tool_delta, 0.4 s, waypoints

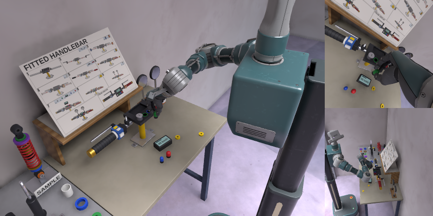R -51 692 847, 0 100 0, -67 0 74, 8, tips 14 36 124, 24 59 126, 5 59 124, -10 42 56, -22 42 51. Base. Camera 924, -2 62 78, 100 3 0

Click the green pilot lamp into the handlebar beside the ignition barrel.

R501500500500500500492t502517494i498489496m500494497r500500500l500500500 B502485500
